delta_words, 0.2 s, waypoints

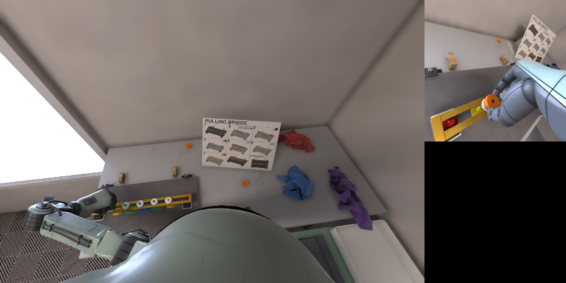R -472 818 249, 0 100 0, 70 0 72, 13, tips 15 34 148, 21 80 149, 8 54 76, -14 52 67. Base. Head 10 53. Camera 948, 0 80 61, 100 0 0

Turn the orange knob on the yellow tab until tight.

R right 0 tipaway 0 open 10t500494500i500506500m500499501r500500500 B500500500 E499500
